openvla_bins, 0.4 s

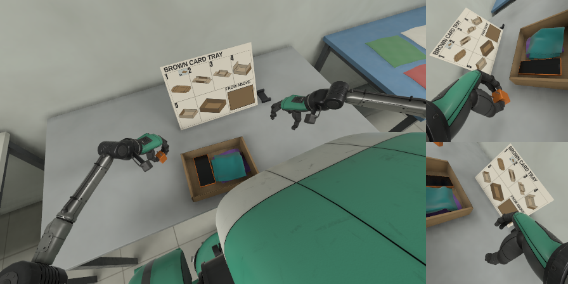R 275 -81 768, 4 52 86, -75 -55 37, 72, tips 15 4 124, 24 90 125, 6 90 125, -10 40 66, -21 39 60. L -204 51 766, 5 51 86, -55 73 -40, 23, tips 15 -28 124, 24 -65 125, 6 -66 125, -10 -43 56, -22 -42 51. Base. Camera 1601, -4 -51 -86

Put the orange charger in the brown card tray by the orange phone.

128 128 128 128 128 128 191 128 128 128 128 128 128 128 128 128 128 128 128 128 128 128 167 145 115 131 148 159 22 128 128 128 128 128 128 128 128 128 128 128 128 128 128 128 128 128 128
